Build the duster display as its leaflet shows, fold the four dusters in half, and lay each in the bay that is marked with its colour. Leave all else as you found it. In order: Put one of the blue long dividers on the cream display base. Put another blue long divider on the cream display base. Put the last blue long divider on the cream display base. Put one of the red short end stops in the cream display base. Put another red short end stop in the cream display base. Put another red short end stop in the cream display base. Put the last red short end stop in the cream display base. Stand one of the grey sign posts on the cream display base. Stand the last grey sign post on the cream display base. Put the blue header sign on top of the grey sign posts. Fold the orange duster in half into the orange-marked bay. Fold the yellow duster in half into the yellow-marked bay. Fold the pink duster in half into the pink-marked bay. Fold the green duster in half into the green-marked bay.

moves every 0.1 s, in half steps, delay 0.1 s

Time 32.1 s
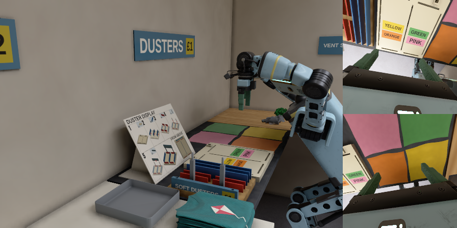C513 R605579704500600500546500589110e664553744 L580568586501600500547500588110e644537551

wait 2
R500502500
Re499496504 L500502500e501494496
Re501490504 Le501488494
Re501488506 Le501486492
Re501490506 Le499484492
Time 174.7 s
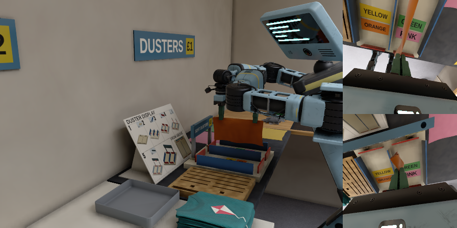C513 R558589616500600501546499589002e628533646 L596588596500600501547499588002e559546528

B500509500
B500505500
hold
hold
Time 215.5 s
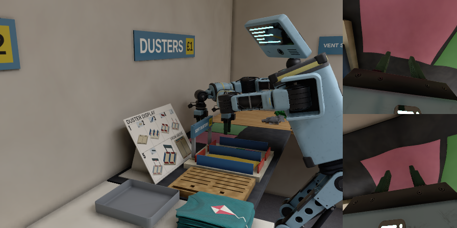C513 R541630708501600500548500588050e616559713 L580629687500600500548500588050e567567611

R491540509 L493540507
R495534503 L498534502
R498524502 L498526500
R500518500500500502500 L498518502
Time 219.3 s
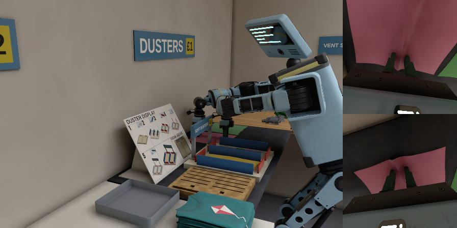C513 R540639710500600500548500588019e614565709 L579638688500600501547499588018e570572612

L500502500500500500500
hold
R502506500500500500493 L500502500500500500493
hold
hold
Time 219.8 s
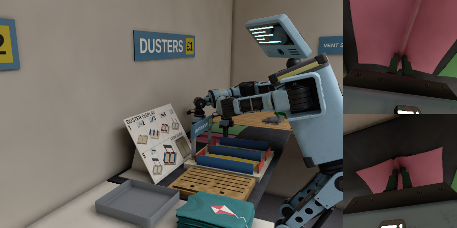C513 R540639709500600500548500588012e614565710 L579638688500600501547499588012e570572612

hold
R500506502500500500494 L500502500500500500494
R500506502500500500494 L500502500500500500494
L498502500500500500495
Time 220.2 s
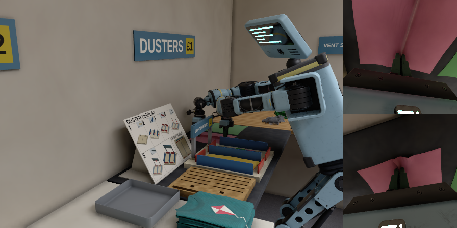C513 R540639710499600500548500588003e614565710 L579638688500600501547499588003e570572612

R500506500500500498495
hold
R500506500500500500500
hold
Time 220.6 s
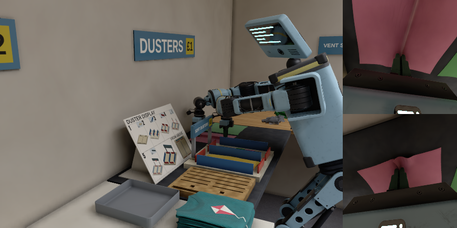C513 R540639709500600500548500588002e614565709 L579638688500600501547499588002e570572612

hold
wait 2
R502502500 L500498500
R502496500 L500494500
R500486502 L500484502
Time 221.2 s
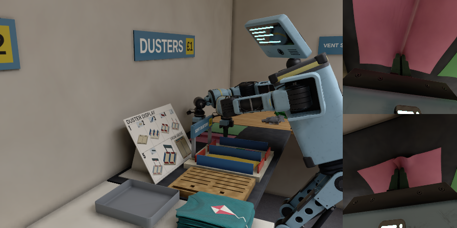C513 R540639709500600500548500588002e614564710 L579637688500600501547499588002e569572612

R500474500 L500474500
R500464500 L500464500
R500458500 L500458500
R502452500 L500452500e492470501
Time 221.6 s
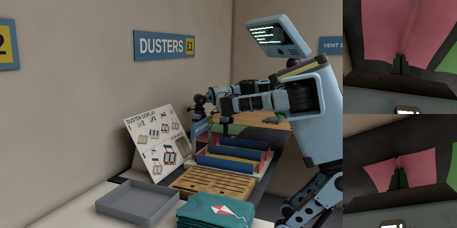C513 R540632710500600501548500588002e615560712 L579630688500600501547499588002e568568612

R502446498 L502448500e492464501
R502446498 L502446500
R506448497 L506448499
R511448493 L511448495
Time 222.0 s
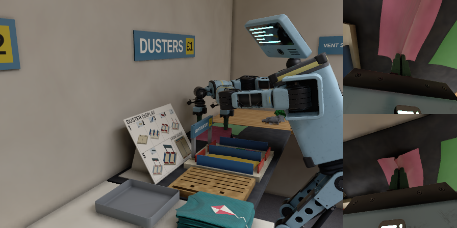C513 R540620709500600500548500588002e617554715 L580618688500600501547499588002e566561612

R518450490 L515448492
R522452489 L522452489
R526454485498500498500e517466521 L526454485
R531460482 L529460484
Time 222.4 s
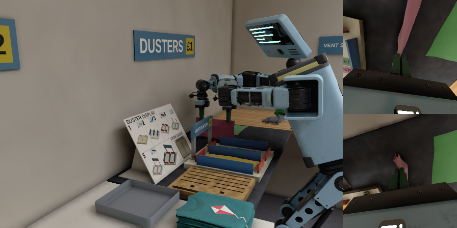C513 R545609707500600500548500588002e620547720 L584607686500600501547499588002e565556610

R533462480 L531462482
R535464479 L535462481
R535464481500498500500 L537464481498498500500
R535462481 L537464481e498478498
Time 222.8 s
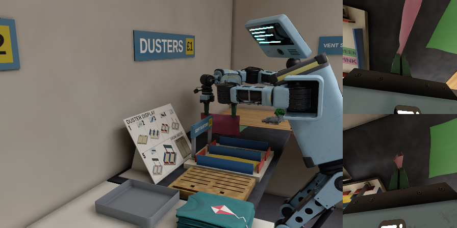C513 R552600702499600500547500588002e626541725 L591599681500600501547500588002e564553609

R535464479 L535464481e498476498
R533466480498500498500 L533466482
R529470482 L531470484500500498500
R524474485 L524476487
